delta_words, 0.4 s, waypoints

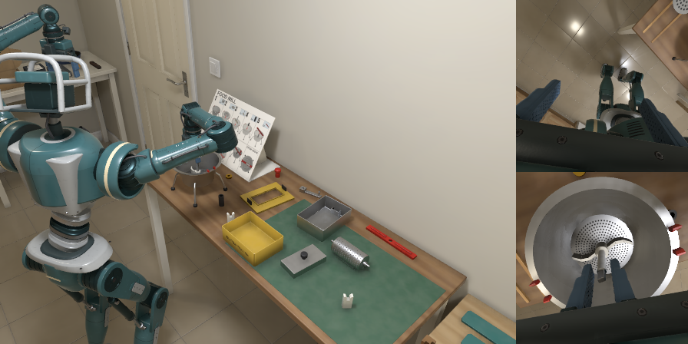R -251 863 1409, 0 100 0, 56 0 -83, 24. L -737 536 1500, 0 100 0, 93 0 -36, 110. Base. Camera 1020, 0 55 83, 100 0 0

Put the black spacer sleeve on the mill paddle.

R right 9 up 78 near 1 cw 1 L right 0 B500500500
